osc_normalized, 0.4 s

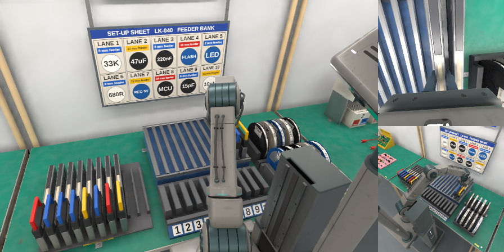R -224 -563 106, -1 -5 -100, -100 5 1, 22. Base. Camera 283 298 827, -30 -76 -58, -94 35 3

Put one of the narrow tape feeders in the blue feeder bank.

[0.001, -0.018, -0.042, 0.042, -0.001, -0.002, 1.00, 0.000, 0.000, 0.000]
